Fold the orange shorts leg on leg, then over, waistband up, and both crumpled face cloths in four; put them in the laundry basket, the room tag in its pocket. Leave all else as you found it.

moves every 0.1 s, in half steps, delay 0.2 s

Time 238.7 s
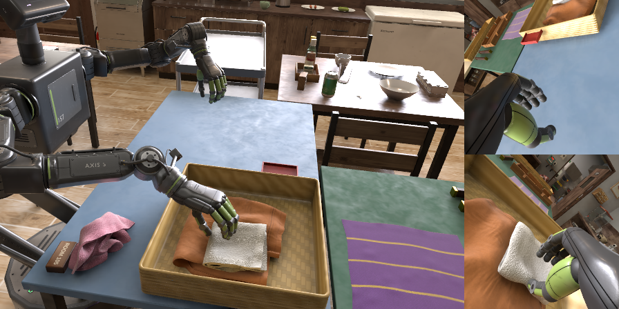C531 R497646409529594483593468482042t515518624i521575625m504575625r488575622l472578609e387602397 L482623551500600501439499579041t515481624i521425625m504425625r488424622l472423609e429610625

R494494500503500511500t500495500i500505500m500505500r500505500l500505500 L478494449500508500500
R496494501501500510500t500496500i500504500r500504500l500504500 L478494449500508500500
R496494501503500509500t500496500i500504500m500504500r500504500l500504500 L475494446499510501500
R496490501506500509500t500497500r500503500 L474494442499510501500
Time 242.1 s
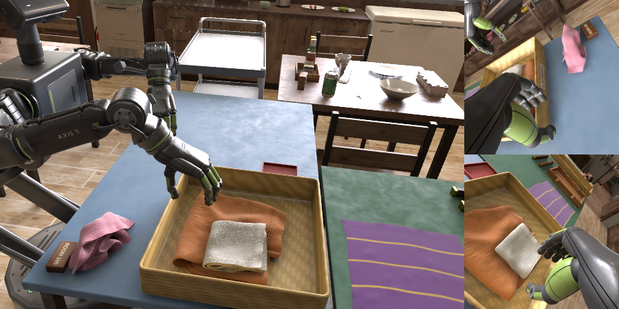C531 R482616403500600500600500507052t515513624i521580625m504580625r487581622l473583609e387591399 L451621473500600501484499599041t515481624i521425625m504425625r488424622l472423609e444604566

R490498499500492500500l500499500
R482498496500486500500
R473498493500480500500t500501500i500499500r500499500
R466500491500474497500m500499500
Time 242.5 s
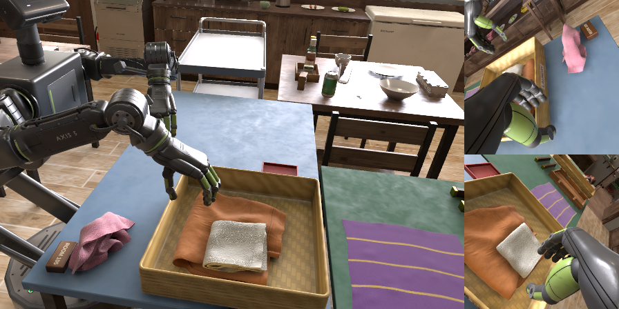C531 R481616402500600501599500512052t515513624i521580625m504580625r487581622l473582609e386592398 L451621473500600501484499599041t515481624i521425625m504425625r488424622l472423609e444604566

R463502491500470497500m500499500r500498500l500499500
R460502491501470499500t500506500i500497500m500498500r500499500
R462500490501470499500t500501500i500499500m499500500r500499500e480506491
R462500490501470499500t500506500i500497500m500498500e479504493
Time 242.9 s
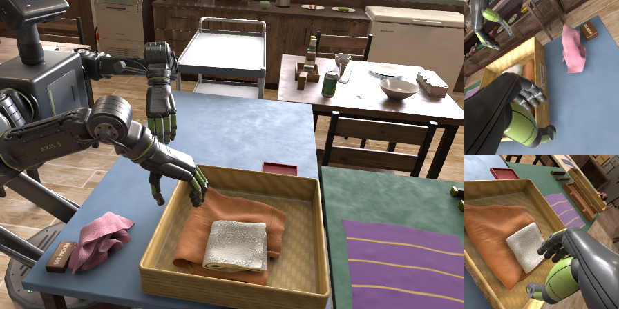C531 R473617400502600501595498533049t515515624i521579625m504579625r488579622l473581609e381595396 L451621473500600501484499599041t515481624i521425625m504425625r488424622l472423609e444604566

R462500490501470499500t500499500i500499500r500499500l500499500
R460500488501470499500i499500500
R462500490501470499500i500501500r500499500
R462502490501470499500
